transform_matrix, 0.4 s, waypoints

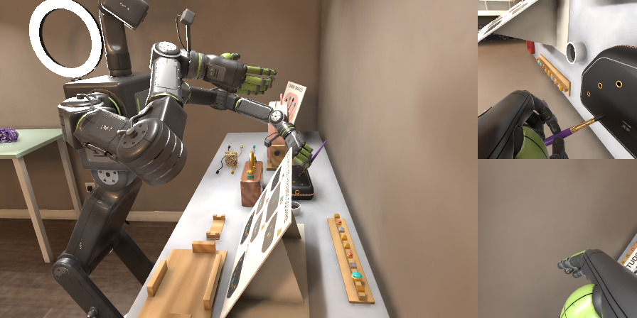R 412 -19 509, 45 89 -2, 82 -43 -38, 96, tips 15 -12 123, 21 106 124, 4 106 125, -13 107 122, -28 104 102. L 567 286 123, 78 -1 -63, 8 99 9, 0, tips 18 -36 106, 19 -54 108, 7 -45 63, -10 -43 56, -22 -42 51. Base. Camera 557 -863 577, -21 91 -35, 98 21 -5
right matrix: 0.346 0.821 0.454 0.412 -0.160 -0.425 0.891 -0.019 0.924 -0.381 -0.016 0.509; gripper: 0.096; thumb: 0.015 -0.012 0.123; index: 0.021 0.106 0.124; middle: 0.004 0.106 0.125; ring: -0.013 0.107 0.122; little: -0.028 0.104 0.102
left matrix: -0.625 0.079 0.777 0.567 0.118 0.993 -0.006 0.286 -0.772 0.088 -0.630 0.123; gripper: 0.000; thumb: 0.018 -0.036 0.106; index: 0.019 -0.054 0.108; middle: 0.007 -0.045 0.063; ring: -0.010 -0.043 0.056; little: -0.022 -0.042 0.051
base: 0.000 0.000 0.000

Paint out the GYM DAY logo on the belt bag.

right matrix: 0.346 0.821 0.454 0.411 -0.161 -0.425 0.891 -0.019 0.924 -0.381 -0.015 0.509
left matrix: -0.626 0.077 0.776 0.561 0.117 0.993 -0.005 0.347 -0.771 0.088 -0.630 0.119; thumb: 0.019 -0.045 0.102; index: 0.021 -0.045 0.102; ring: -0.011 -0.042 0.057
